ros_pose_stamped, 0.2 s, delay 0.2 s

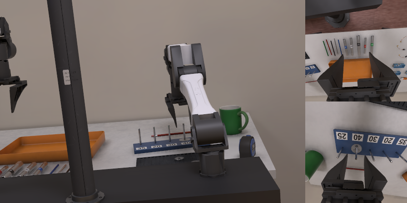R 552 -245 75, 13 0 -99, -11 99 -1, 49. L 308 300 223, -1 1 -100, 3 100 1, 75. Camera -1066 -227 457, 98 5 -18, 3 -99 -10
right_pose: {position: {x: 0.5523, y: -0.2445, z: 0.0749}, orientation: {x: -0.053, y: 0.996, z: -0.002, w: 0.067}}
right_gripper: {position: 0.0488}
left_pose: {position: {x: 0.3082, y: 0.3004, z: 0.2227}, orientation: {x: -0.016, y: -1.000, z: -0.006, w: 0.007}}
left_gripper: {position: 0.0750}

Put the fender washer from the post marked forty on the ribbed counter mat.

right_pose: {position: {x: 0.5586, y: -0.2443, z: 0.0404}, orientation: {x: -0.052, y: 0.997, z: -0.002, w: 0.059}}
